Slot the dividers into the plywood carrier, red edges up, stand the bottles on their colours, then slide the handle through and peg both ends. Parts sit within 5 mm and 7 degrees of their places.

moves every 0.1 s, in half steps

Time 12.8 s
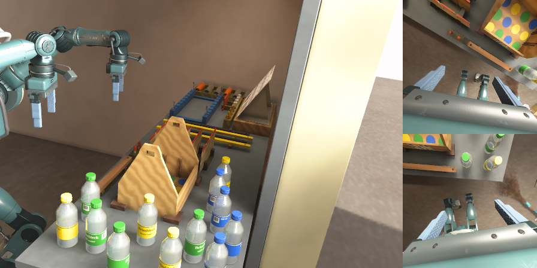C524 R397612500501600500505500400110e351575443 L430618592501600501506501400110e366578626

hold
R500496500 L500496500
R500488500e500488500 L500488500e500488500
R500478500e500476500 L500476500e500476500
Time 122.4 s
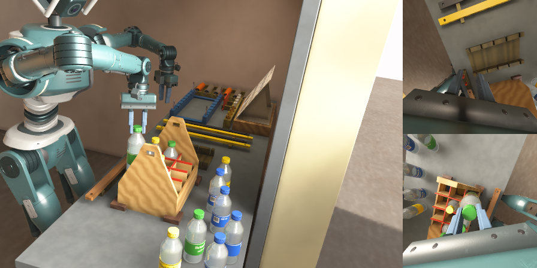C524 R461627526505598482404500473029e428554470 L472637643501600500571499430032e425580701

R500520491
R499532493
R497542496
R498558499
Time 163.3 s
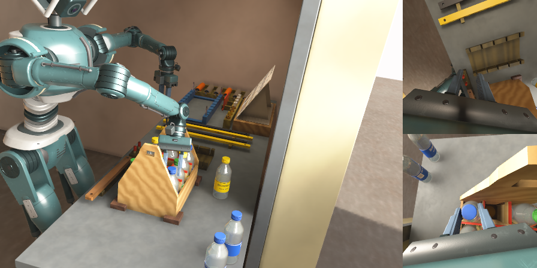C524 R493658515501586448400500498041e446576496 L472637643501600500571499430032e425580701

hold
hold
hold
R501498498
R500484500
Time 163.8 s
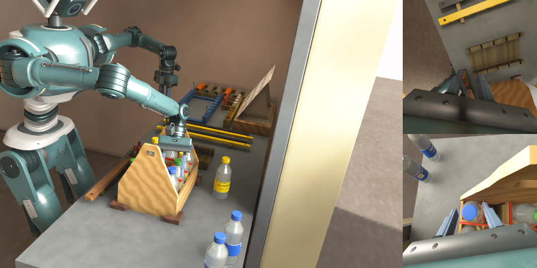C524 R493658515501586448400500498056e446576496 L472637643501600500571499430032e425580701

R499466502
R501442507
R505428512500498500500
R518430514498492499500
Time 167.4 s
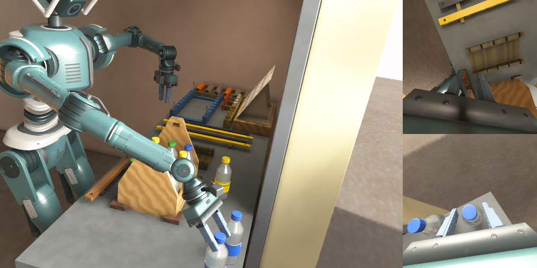C524 R532659437556576467451499413055e432591468 L472637643501600500571499430032e425580701

hold
hold
hold
hold
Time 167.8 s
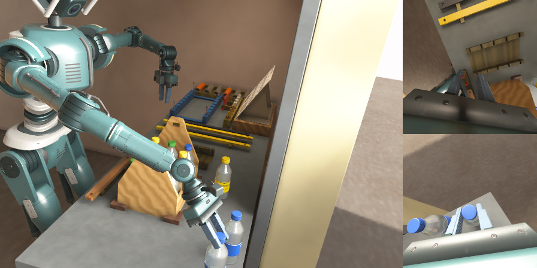C524 R532659437556576467451498413030e432591468 L472637643501600500571499430032e425580701

hold
R500492500
R500480500
R495460513500500500490
R487442538
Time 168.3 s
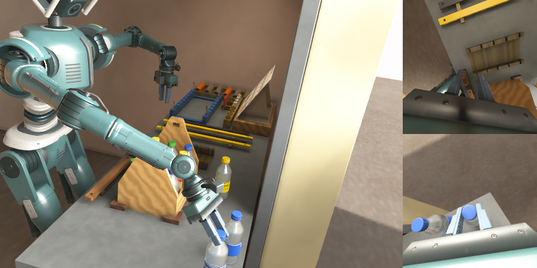C524 R531657438556576467451498413029e431587466 L472637643501600500571499430032e425580701

R479428561
R475424573
R475426577500500500504e480434487
R474426579e483438493
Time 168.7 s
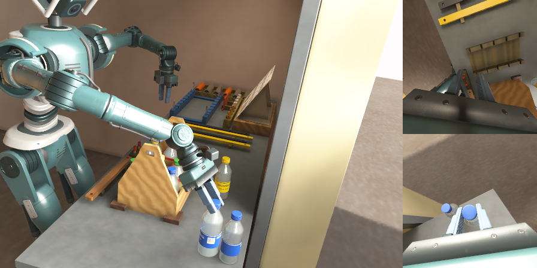C524 R526640453556576467451498413029e426573461 L472637643501600500571499430032e425580701

R473426581e485442499
R473426581503498499500
R473428581500496500500
R472428583500494500500
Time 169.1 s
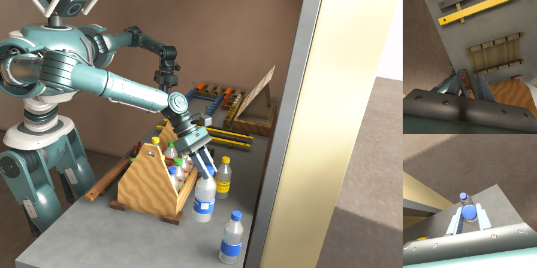C524 R520625470556576468452499412029e423562461 L472637643501600500571499430032e425580701

R471430584500494500500
R468432585500494500500
R466434586500492500500
R461436586501492498500
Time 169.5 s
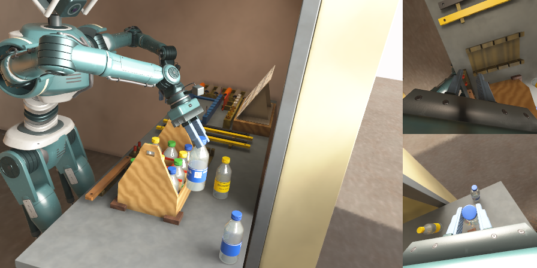C524 R513611488558576471456499410029e421553463 L472637643501600500571499430032e425580701

R458440588501492498500
R453446588500494500500e496456525
R447454587500494500500
R441460586500492500500
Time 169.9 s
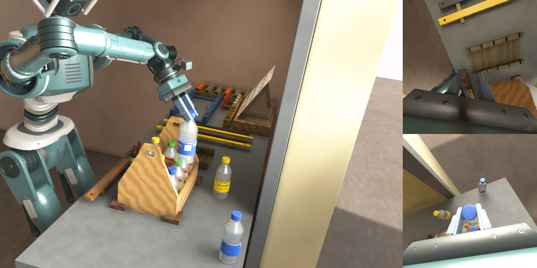C524 R503600507559576474461499408029e420544468 L472637643501600500571499430032e425580701

R435472583500492500500
R428484580500494500500
R421500576500494500500
R418516570500492500500e502476526
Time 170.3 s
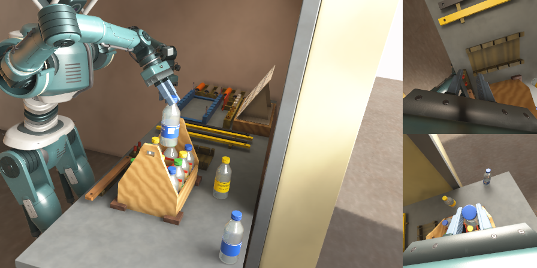C524 R488596524561576477466499406029e419538473 L472637643501600500571499430032e425580701

R420534562500492500500e509482530
R425552555500494500500e521494534
R434570547499494502500e533508536
R449584536499494502500e544520537
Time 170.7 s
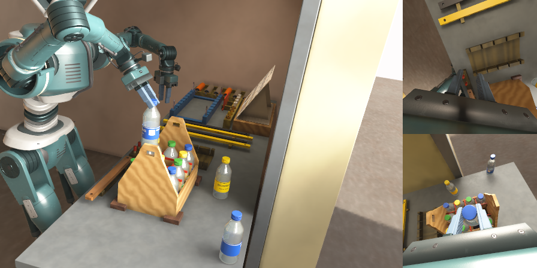C524 R472607537562576480471499404029e424537480 L472637643501600500571499430032e425580701

R466586525500494500500e546530533
R480578517502494501500e540534528
R489560508501496503500
R494538503
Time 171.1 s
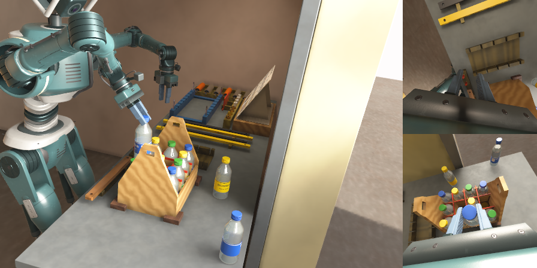C524 R467624541563576483474499403029e432543486 L472637643501600500571499430032e425580701

R497520501500498500500
hold
hold
hold
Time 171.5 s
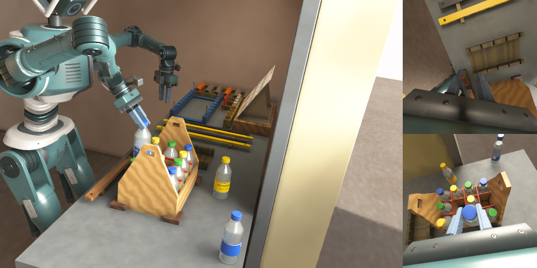C524 R467627541563576484475499403029e434545486 L472637643501600500571499430032e425580701

hold
R503508499
R503522499
R503536499
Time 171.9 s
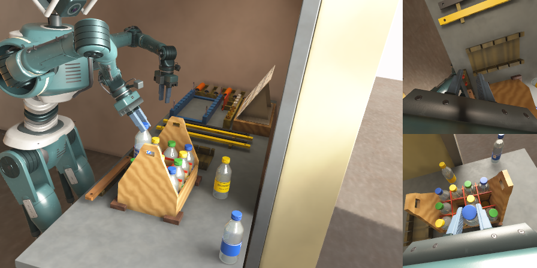C524 R467630541563576484475499403029e435547487 L472637643501600500571499430032e425580701

R500544500
R497558501
R497572501
R500576500
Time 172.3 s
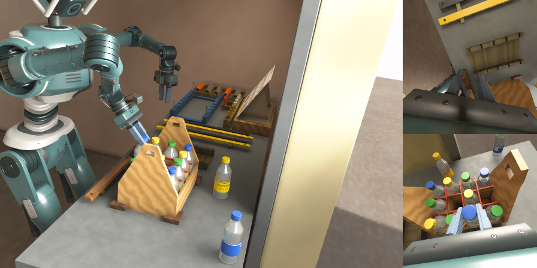C524 R467644541563576484476499403029e440556490 L472637643501600500571499430032e425580701

R500570500
R497556501
R497542501
R497530501
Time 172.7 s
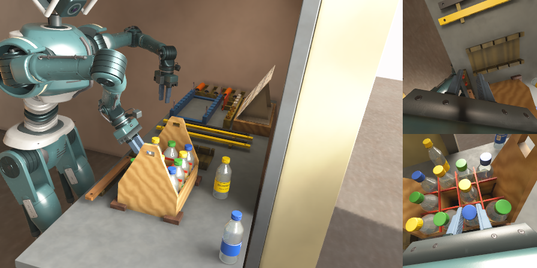C524 R467656541563576484476499403029e444566493 L472637643501600500571499430032e425580701

R497520501
R500510500
hold
hold
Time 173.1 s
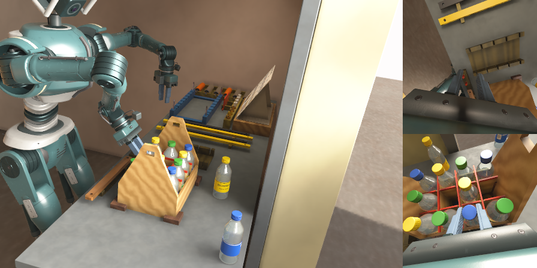C524 R467657541563576483476499403029e445568494 L472637643501600500571499430032e425580701

R499510497499500502527
hold
hold
hold
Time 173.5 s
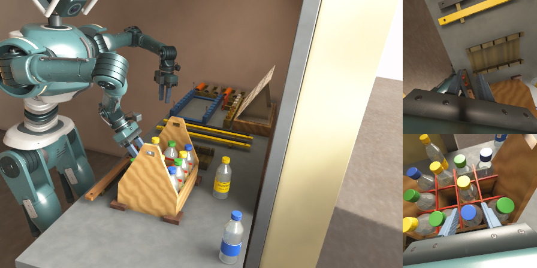C524 R467658540563576483476498403055e445568494 L472637643501600500571499430032e425580701

hold
hold
R500496500
R499482502
R499464502501500498500
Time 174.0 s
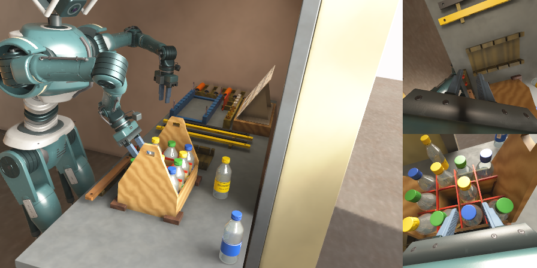C524 R467657541563576483476499403056e445567494 L472637643501600500571499430032e425580701

R505440498e483448489
R514420494
R536416483
R558424472
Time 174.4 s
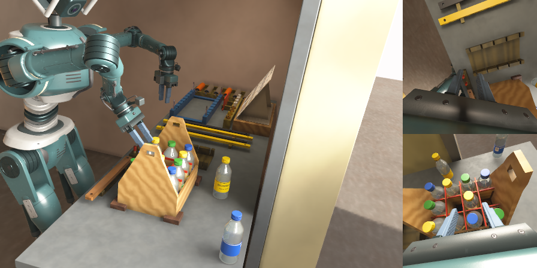C524 R469643540563576483476499403056e439555489 L472637643501600500571499430032e425580701

R576444459
R587462451
R590478441
R586488432e479500466
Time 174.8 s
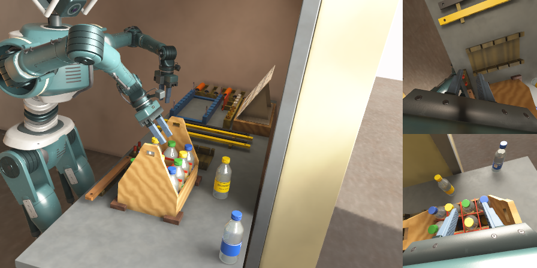C524 R489632529563576483475499403056e432550479 L472637643501600500571499430032e425580701

R581496428e482510466
R578500426e486532458
R574506420e488538459
R573508419e490542463
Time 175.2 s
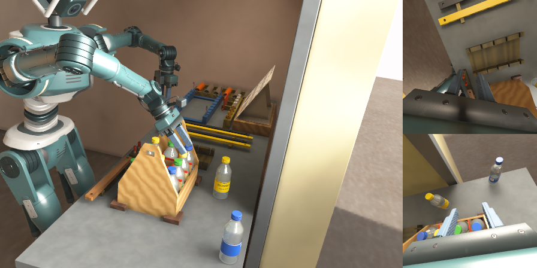C524 R506632512563576483475499403056e429555471 L472637643501600500571499430032e425580701

R569512417499500497500e493548467
R567516416498500495500
R567518416498500495500
R567520416499500493500
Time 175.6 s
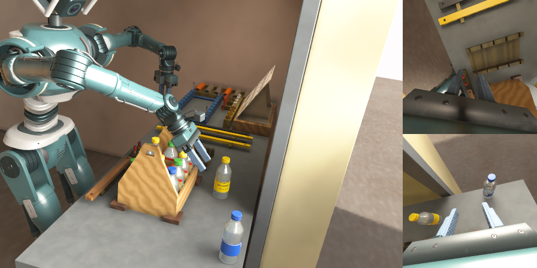C524 R521635494564574483475499403056e428564466 L472637643501600500571499430032e425580701

R568524418498500492500e508544498
R568530418498500492500e514554503
R565536424498500492500e519558510
R563540429498500492500e523554521
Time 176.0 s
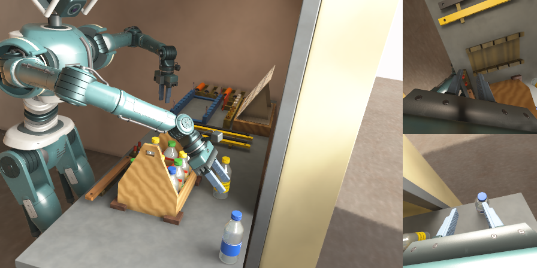C524 R533640478568571482475498403056e431574466 L472637643501600500571499430032e425580701

R553542442499500493500
R546536456498500495500
R530526473
R518520487501500498500
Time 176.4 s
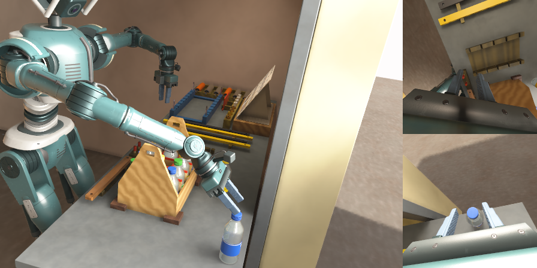C524 R544649465571568481475498403056e435584472 L472637643501600500571499430032e425580701

hold
hold
hold
R500500500
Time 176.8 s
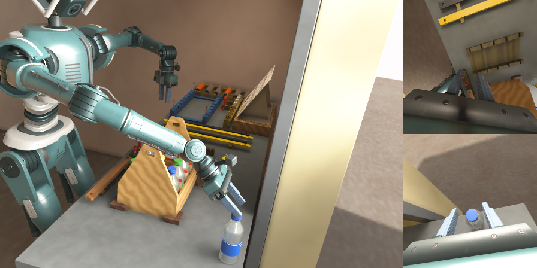C524 R545650464571568481476499403056e436586473 L472637643501600500571499430032e425580701

hold
hold
R500518500
R500536500
R502542501
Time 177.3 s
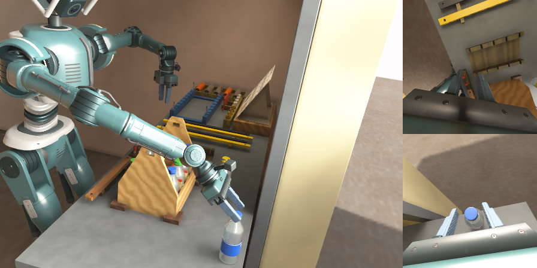C524 R545655464571568481476499403056e437589474 L472637643501600500571499430032e425580701

R501536498
R500522500
R500508500
hold
hold
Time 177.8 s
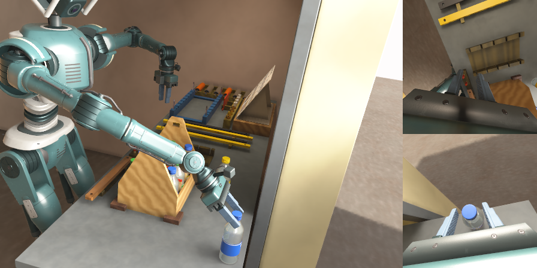C524 R546659464571568481476499403056e437592476 L472637643501600500571499430032e425580701

R500500500500500500469
hold
hold
hold
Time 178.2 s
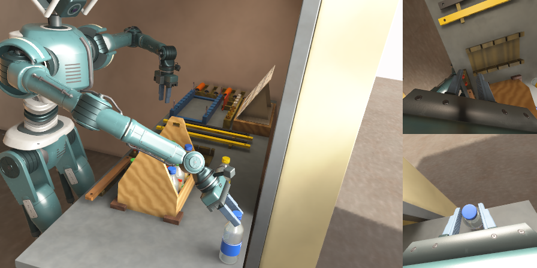C524 R546659464571568481476499403034e437592476 L472637643501600500571499430032e425580701

hold
hold
R500500500500500500492
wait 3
R500494500
R500482500
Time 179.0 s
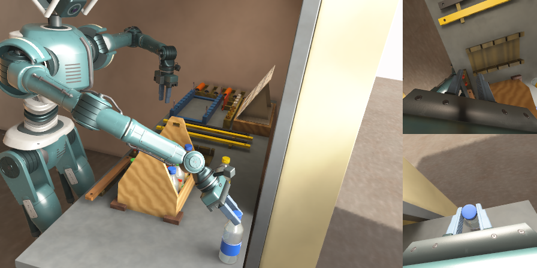C524 R546658464571568481476499403029e437592476 L472637643501600500571499430032e425580701

R492462511
R479444532
R464434551
R456430562
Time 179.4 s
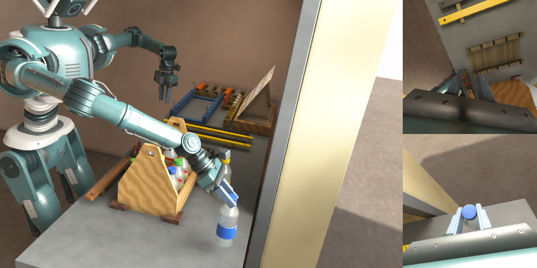C524 R540647472571568481475498403029e434582470 L472637643501600500571499430032e425580701

R453430568
R452432570
R452432570
R451432571
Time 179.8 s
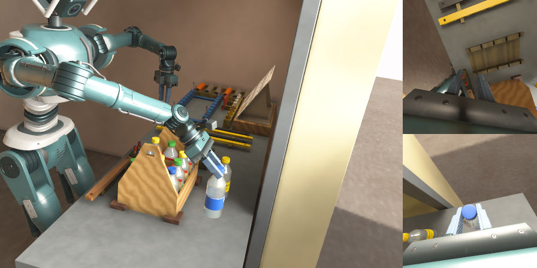C524 R529633487571568481475499403029e429570465 L472637643501600500571499430032e425580701

R450434573
R450438573
R449440575
R450442578
